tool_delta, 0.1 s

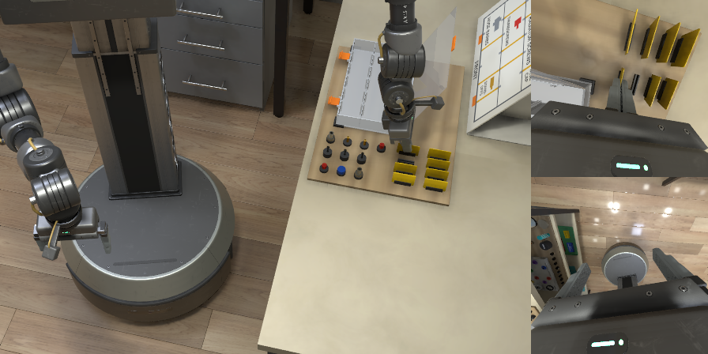R -375 1398 794, 0 100 0, -100 0 -8, 110. L 351 1513 1148, 26 96 -6, -22 0 -98, 1. Base. Camera 1554, 0 82 57, 100 -1 0

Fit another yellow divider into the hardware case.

R500500500 L501499497500500500499 B500500500
